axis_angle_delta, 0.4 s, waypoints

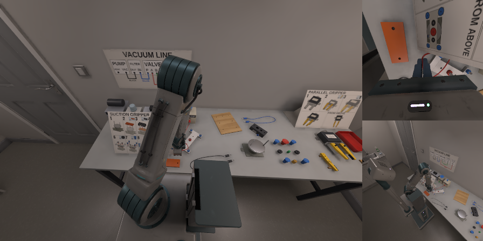R -33 -308 61, 1 -18 -98, 5 -98 18, 3. Base. Head -87 48. Camera -73 72 789, 3 -66 -75, -100 -5 0

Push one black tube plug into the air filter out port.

position: 0.9 1.3 -2.0; rotation: 0.31 0.05 0.95 15.6; gripper: 0.0
base: 0.0 0.0 0.0
head: 0.1 0.0
